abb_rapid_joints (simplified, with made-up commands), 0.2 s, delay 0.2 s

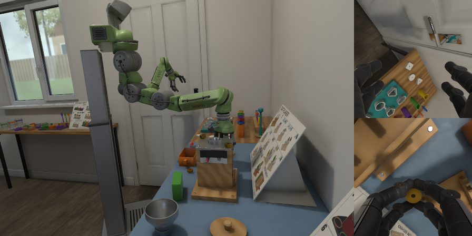R joints 41 11 54 34 138 121 -13, 466 -531 81, 0 -1 -100, -36 93 -1, 0, tips 19 -5 147, 18 7 147, -18 7 146, -18 -6 146. L joints 29 -7 63 89 125 142 -56, 513 430 328, 52 28 -81, 72 38 59, 98, tips 19 57 147, 18 -57 147, -18 -57 147, -18 57 147. Torso joints 744. Base. Camera 49 -1425 466, 21 95 -21, 97 -24 -8
T_ROB_R: MoveAbsJ [40.9,10.6,53.9,34.0,138.3,121.1,-13.4], v10, fine, tool0;
T_ROB_R: g_MoveTo 0.0;
T_ROB_R: Set_thumb [18.5,-5.0,147.1];
T_ROB_R: Set_index [18.4,7.1,147.1];
T_ROB_R: Set_middle [-18.4,6.6,146.4];
T_ROB_R: Set_ring [-18.4,-6.1,146.3];
T_ROB_L: MoveAbsJ [28.7,-6.6,63.2,89.4,125.1,142.0,-55.7], v10, fine, tool0;
T_ROB_L: g_MoveTo 97.7;
T_ROB_L: Set_thumb [18.8,57.0,146.6];
T_ROB_L: Set_index [18.4,-56.7,146.9];
T_ROB_L: Set_middle [-18.4,-56.6,147.0];
T_ROB_L: Set_ring [-18.4,56.7,146.7];
Set_torso [743.5];
Set_base [0.0,0.0,0.0];

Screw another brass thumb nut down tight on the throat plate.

T_ROB_R: MoveAbsJ [45.5,10.5,73.0,24.3,128.2,137.5,-47.1], v400, fine, tool0;
T_ROB_R: g_MoveTo 0.5;
T_ROB_R: Set_thumb [18.5,2.0,144.1];
T_ROB_R: Set_index [18.4,-4.0,143.2];
T_ROB_R: Set_middle [-18.4,-1.4,143.2];
T_ROB_R: Set_ring [-18.4,1.0,143.3];
T_ROB_L: g_MoveTo 98.0;
T_ROB_L: Set_thumb [18.8,57.1,146.5];
T_ROB_L: Set_index [18.4,-57.1,146.9];
T_ROB_L: Set_middle [-18.4,-56.9,147.0];
T_ROB_L: Set_ring [-18.4,57.0,146.7];
Set_base [0.0,-0.1,0.0];
